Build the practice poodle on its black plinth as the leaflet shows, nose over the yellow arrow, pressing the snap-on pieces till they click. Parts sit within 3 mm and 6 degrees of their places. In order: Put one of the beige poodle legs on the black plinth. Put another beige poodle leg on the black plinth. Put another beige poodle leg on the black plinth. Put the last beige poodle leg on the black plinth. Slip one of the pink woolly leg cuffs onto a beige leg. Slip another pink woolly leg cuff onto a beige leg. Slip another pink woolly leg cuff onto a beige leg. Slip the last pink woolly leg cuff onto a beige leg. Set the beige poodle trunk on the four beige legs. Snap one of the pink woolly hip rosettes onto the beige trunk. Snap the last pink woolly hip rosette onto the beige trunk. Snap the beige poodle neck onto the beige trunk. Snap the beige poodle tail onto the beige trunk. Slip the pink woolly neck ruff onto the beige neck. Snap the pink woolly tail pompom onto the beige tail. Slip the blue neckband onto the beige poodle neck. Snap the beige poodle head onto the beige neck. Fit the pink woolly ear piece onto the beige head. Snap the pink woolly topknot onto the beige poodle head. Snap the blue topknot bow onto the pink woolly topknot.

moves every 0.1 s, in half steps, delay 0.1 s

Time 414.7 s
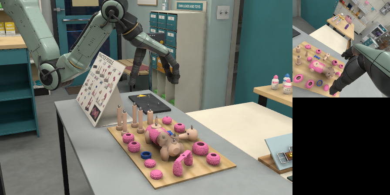C518 R510566489500600500596500530115t519487648i527625649m505626650r484626645e426566505

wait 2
Ri501500500m501500500r500488501
Ri502500500m502500500r500451492
Ri503500500m502500500r502430465
Rm502500500r503439437
Rr504471444
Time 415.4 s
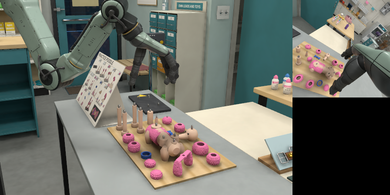C518 R510566489500600500596500530115t519487648i529625649m507626650r483578637e426566505

hold
Rr500500491
Ri500499500
R498492505t500504501i500494501m500496500
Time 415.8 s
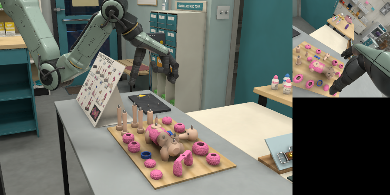C518 R510566489500600500596500530115t519487647i530625649m508626650r487549581e426566505

R497482512500498500500t500507501i500491501m500493500
R494484525t500510501i500489500m500490500
R490494535500498500500t500510500i500489500m500489500
R488504541500496500500t500510500i500489500m500489500
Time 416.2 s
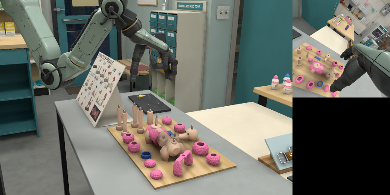C518 R509563491500600500595500530104t520494649i530615650m508619650r487548580e427566506

R488510541500496500500t500511500i501490500m500489500
R490516540501496502500t500511500i500489500m500489500
R491516537500496500500t500511500i500489500m500489500
R491518537500496500500t500511500i500489500m500489500
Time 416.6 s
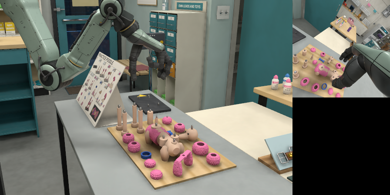C518 R507565500500600500594500533077t520507649i531602650m508605650r487548580e424568511

R489518538500496500500t500510500i500489500m500489500
R490518540502494499500t500510500i500489500m500489500
R491520537502494499500t500509500i500489500m500489500
R491520537500494500500t500509500i500495500m500489500
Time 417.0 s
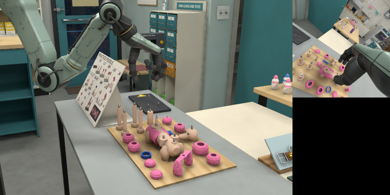C518 R505569509500600500593500536051t520520649i531588650m508591650r487548580e419571515

R491520537500496500500t500510500i500496500m500495500
R489520538501496502500t500499500m500499500
R488520536500494500500t500508498i500493498m500495498r500500498
R490520535500494500500t500501500i500499500m500498500r500500499
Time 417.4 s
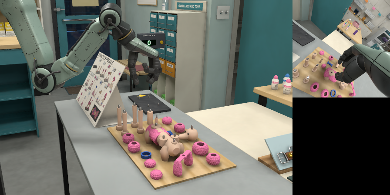C518 R502574517500600500592500540033t520529649i531581650m508582650r487548580e415573519

R491520537502496499500t500503500i500499500m500499500
R491518537502496499500t501510498i499497499m500496499r500500498
R491520537500494500500t500500501i500501500m500501500r500500501
R491520537500494500500t500499500
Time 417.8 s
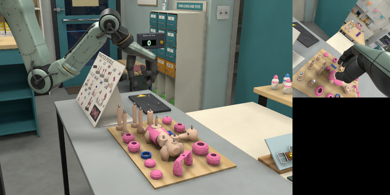C518 R500578526500600500590500543027t520533648i530578650m508580649r487549579e410575523

R489520538500494500500t499495501i501504501m500503501
R490520535
R490522535502496499500
R490522535502494499500
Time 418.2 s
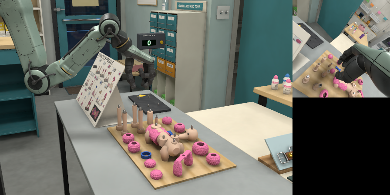C518 R498583534500600499588500547029t520532648i531580650m508581650r487548580e405576525

R490522535500494500500
R490522535500496500500
R492524535500496500500
R491528533500496500500
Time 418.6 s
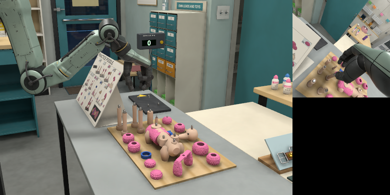C518 R496588542500600499586500550029t519532648i531580650m508581650r487549580e400577527

R492528530502496499500
R491530528502496499500
R492532526
R494534520500498500500
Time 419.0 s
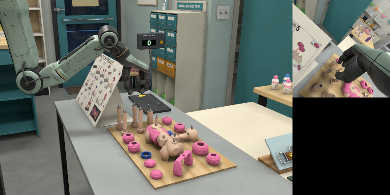C518 R494594549500600500585500553029t519532648i531580650m508581650r487549580e395577528

R496534515500496500500
R499524507
hold
hold
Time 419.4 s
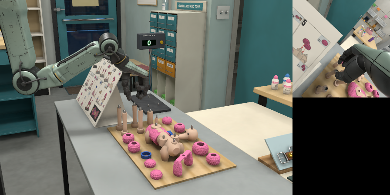C518 R493601552500600499584500555029t519532648i531580650m508581650r487549580e392578529

hold
hold
R499520498
R499540498503500501500
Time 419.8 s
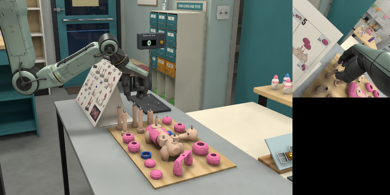C518 R493602552500600500584500555029t519532648i531580650m508581650r487549580e392578529

R499548498
R499550498
R500546500
R500538500
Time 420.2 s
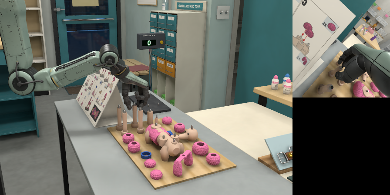C518 R493613552499600501584500555029t519532648i531580650m508581650r487549580e388578528

R500522500
R500506500499500498500
R500500500
hold
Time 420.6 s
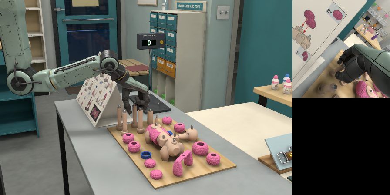C518 R493617552500600501584500555029t519532648i531580650m508581650r487549580e387578528

Rt500502500i500499500m500499500
Rt500505500i500495500m500495500
hold
Rt500504500i500495500m500495500
Rt500503500i500495500m500495500
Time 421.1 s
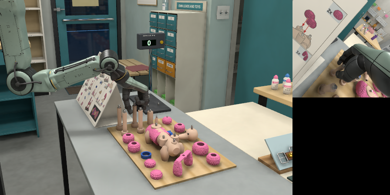C518 R493617552500600500584500555021t520536648i531576650m508576650r487549580e387578528

Rt500503500i500495500m500495500
Rt500504500i500495500m500495500
Rt500504500i500495500m500495500
Rt500499500i500495500m500495500
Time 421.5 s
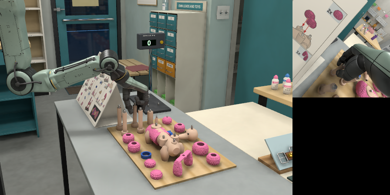C518 R493617552500600500584500555012t520539649i531571650m508571650r487549580e387578528

Rt500501500i499499500m501500500
Rt500506498i499498499m500499499r500500499
Rt501512497i499498498m500498498r500500496
R500498500t501513496i499495498m499495498
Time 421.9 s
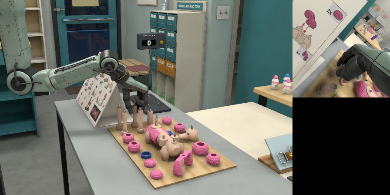C518 R493617552500600500584500555011t519539649i531569650m508569650r487549579e387578528

R500482500m500495498r500500496
R501460502500496500500i499494498r500500497
R510432513500490500500r500500497
R524414524500484500500r500500497
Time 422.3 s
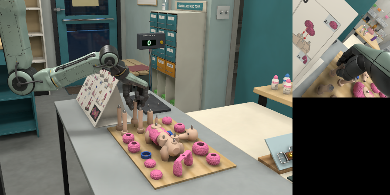C518 R493610552500600500582500557009t520541648i531569650m508569650r487549574e388578528

R546418549501478502500r500501497
R566434573501474502500
R581458586500472500500r500501497
R583480592500470500500
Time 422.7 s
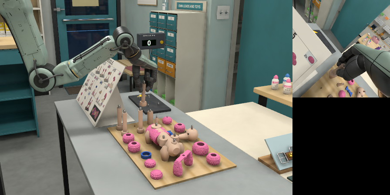C518 R505594565500600500572500570009t520541648i531569650m508569650r487550571e407575530

R581494595500468500500m499494497r500501497
R574504596502468499500
R559510605502468499500
R540512618502466499500m500495498r499501499
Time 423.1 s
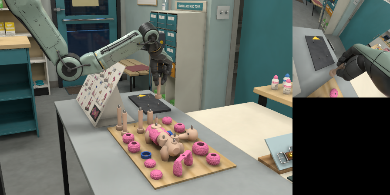C518 R522594586499600499552501585009t520541648i531569650m508569649r487551568e430567538

R515514625504466498500
R493514626503468497500
R476514625503468497500
R463512622502468499500
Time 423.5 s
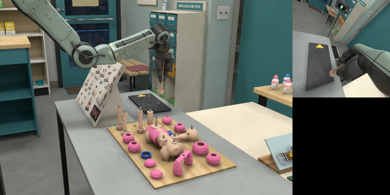C518 R524597613499600499529501596009t520541648i531569650m508569650r486551567e442557550

R453516620502470499500
R450520617504472498500
R452530603502476499500
R460538586502482499500
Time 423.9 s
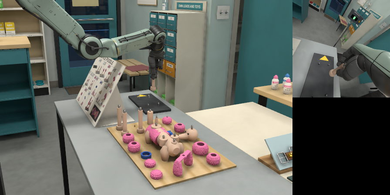C518 R515601639499600499506501600009t520541648i531569650m508569650r486551567e445551563

R473542556502488499500
R486538528502492499500
R495524509
hold
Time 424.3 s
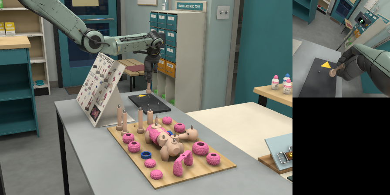C518 R510609650499600499498501600009t520541648i531569650m508569650r486551567e446546571

hold
R500500500
hold
R501502497504500498500
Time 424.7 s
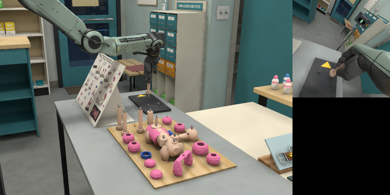C518 R510610650500600500498500600009t520541648i531569650m508569650r486551567e445546571

R500504496506500499500
R500506496506500499500
R503506497506500499500
R501512497
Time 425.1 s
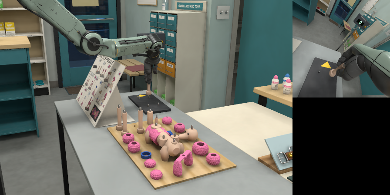C518 R510610649500600504498496600009t520541648i531569650m508569650r486551567e445547569

R499518498
R500518500
R500514500
hold
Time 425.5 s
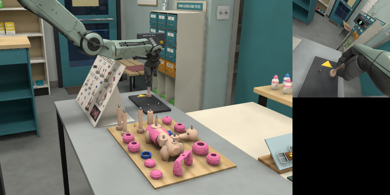C518 R510614649500600505498495600009t520541648i531569650m508569650r486551567e445547569

R500502500
hold
hold
R500504500
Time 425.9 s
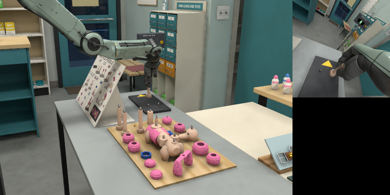C518 R510615649500600505498495600009t520541648i531569650m508569650r486551567e445547569

R500510500t502515495i498492497m499492496
R499514498t502517495i498491497m499491496
R499518498
R499522498
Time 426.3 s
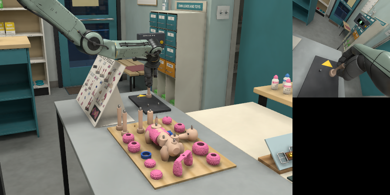C518 R510615649501600505498495600007t520542648i531569650m507568649r486551567e445547569

R497526499
hold
R498522501
R500512500
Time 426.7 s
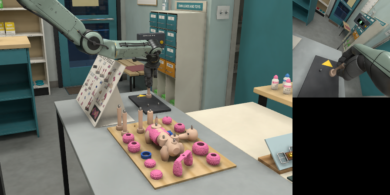C518 R510616649501600506498494600007t520542648i531569650m507568649r486551567e445547569

R500500500
R500500500
hold
Rt501517494m500493497
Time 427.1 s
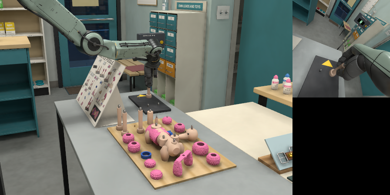C518 R510615649500600505498495600007t520542648i531569650m507568649r486551567e445547569

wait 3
R500500500t501509497i499495498m500496498
Rt500499500i500499500m500499500
Ri500501500m500501500
R500498500
Rt500500499i500501500m500501500
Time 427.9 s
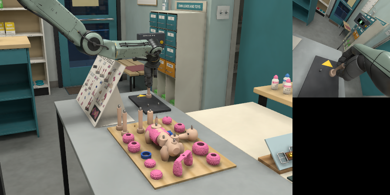C518 R510615649500600505498495600011t520540648i531571650m507569650r486551567e445547569

Rt500499500i500501500m500501500
Rt500495500i500505500m500506500r500500501
R498490501t500490500i500511499m500512499r500498506
R498472501t500492501i499509500m501511500r501497508
R500452500t500496500i499505500m501506500r501497508
R501434497m501501501r500499506
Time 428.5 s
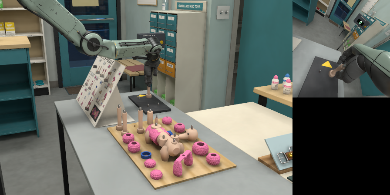C518 R510612649500600505498495600028t520532648i531580650m507580649r486549572e444548569

R497434479498502501500t500501500i500499500r500500504
R496444451498504501500r500500503
R493460422498508501500r500500502
R492476396499510503500
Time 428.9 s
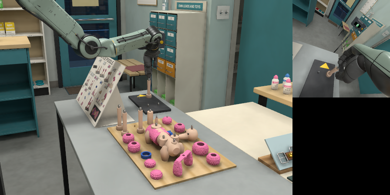C518 R509599644501600504499496600030t520532648i530580650m508581650r487548579e442551565

R490488381499512503500
R489496380498512501500
R489500380496512502500
R489500380496514502500
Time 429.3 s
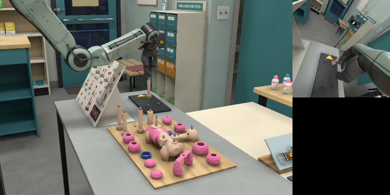C518 R507595620502600505508495600029t520532648i531580650m508581650r486548580e434562551

R489498380496514502500
R489498380497514503500
R491500379497516503500
R491500379496516502500
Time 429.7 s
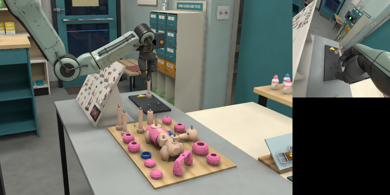C518 R505594593501600504519496598029t520532648i531580650m508581650r486548580e426568539

R489498380496514502500
R489498380496514502500
R491502379496514502500
R491506379496512502500
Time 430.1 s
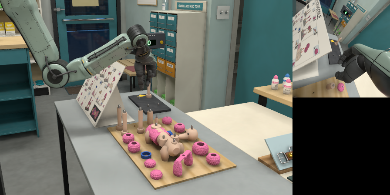C518 R502593567502600502531497595029t520532648i531580650m508581650r486548580e419572530

R491516388497510503500
R491526403497508503500
R494532433496506502500
R497536464
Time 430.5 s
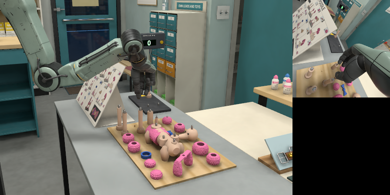C518 R500596542501600502538498592029t520532648i531580650m508581650r486548580e415573523

R501526487498502501500
R500510496
hold
R500500500
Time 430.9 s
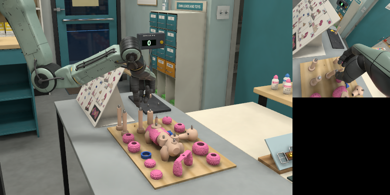C518 R500601537500600501540499592029t520532648i531580650m508581650r486548580e413574523

hold
R500512500
R500530500497500499500
R500544500
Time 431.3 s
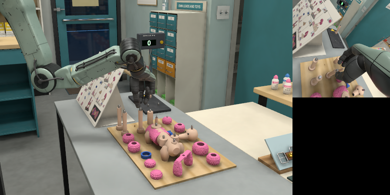C518 R500603537500600500540500592029t520532648i531580650m508581650r486548580e413574523

R500550500
R500548500
R500542500
R500528500
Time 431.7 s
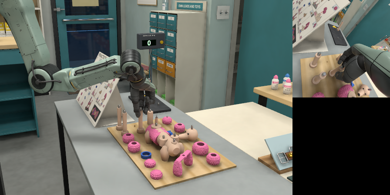C518 R500614537500600500540500592029t520532648i531580650m508581650r486548580e410574523

R500512500
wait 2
Rm500499500
Rt500503500i500496500m500496500
Rt500504500i500495500m500495500
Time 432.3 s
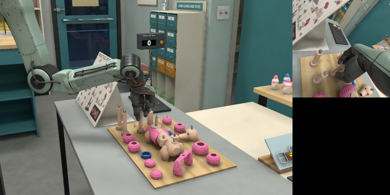C518 R500617537500600499540500592029t520532648i531580650m508580650r486548580e409575523

Rt500504500i500495500m500494500
Rt500504500i500495500m500494500
Rt500503500i500495500m500494500
Rt500504500i500495500m500494500
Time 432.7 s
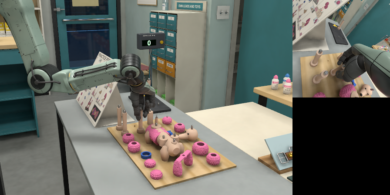C518 R500617537500600499540500592019t520536648i531574650m508574650r486548580e409575524

Rt499504500i500495500m500494500
Rt499501500i500495500m500494500
Rt500499500m500499499
Rt500506498i500498499m500498498r500500499
